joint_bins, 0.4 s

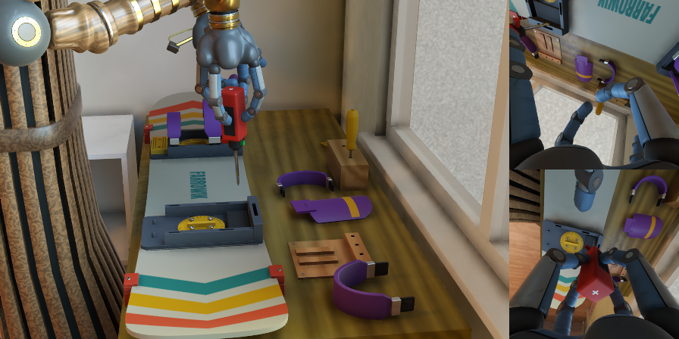R joints -49 -30 18 132 9 -99 66, 325 -146 289, 7 4 -100, 86 -51 4, 35, tips 0 -25 178, 27 0 178, 0 29 178, -27 1 178. L joints -34 -35 2 131 -1 -68 3, 362 79 288, 41 -23 -88, -77 43 -47, 15, tips 0 17 163, 145 0 158, 0 -17 163, -146 0 158. Torso joints 675. Base. Camera 233 -1560 743, 9 92 -38, 99 -10 -1

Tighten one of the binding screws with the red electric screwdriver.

128 109 113 121 121 143 137 26 128 128 128 128 128 128 128 128 128 128 128 128 128 128 128 128 128 128 128 20 128 128 128 128 128 128 128 128 128 128 128 128 128 128 128 128
